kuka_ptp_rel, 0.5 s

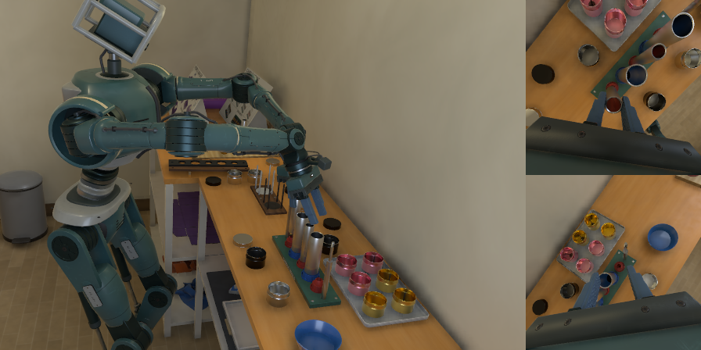R joints 106 22 -113 75 -102 69 -102, 643 -154 230, 47 -17 -86, -34 -94 0, 48. L joints 97 14 -107 71 96 -65 21, 582 31 166, 20 -14 -97, -58 -81 -1, 27. Torso joints 439. Base. Camera 606 -1260 830, -10 90 -41, 98 15 9

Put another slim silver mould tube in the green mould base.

R: PTP_REL {A1 -0.06, A2 -0.04, A3 -0.01, A4 -0.12, A5 0.01, A6 -0.05, A7 -0.06}
L: PTP_REL {A1 -0.52, A2 -1.03, A3 -1.72, A4 -0.90, A5 0.45, A6 1.80, A7 0.02}
L: GRIP(0.0)
